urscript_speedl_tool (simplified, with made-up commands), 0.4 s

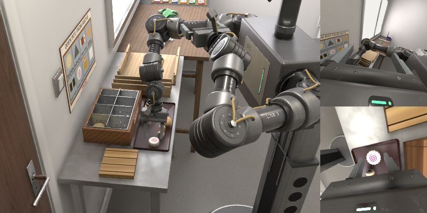R -16 1014 1191, -3 97 -26, -99 0 11, 56. L 139 472 1109, -25 7 97, 97 2 25, 110. Base. Camera 1068, 1 58 81, 100 -1 0

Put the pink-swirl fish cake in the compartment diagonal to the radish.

right: speedl(in_tool([-0.009, -0.003, 0.037, 0.00, 0.00, 0.00]), a=5)
right: rq_move(131)
left: speedl(in_tool([0.000, 0.000, 0.000, 0.00, 0.00, 0.00]), a=5)
left: rq_move(0)
set_base([0.000, 0.000, 0.000])
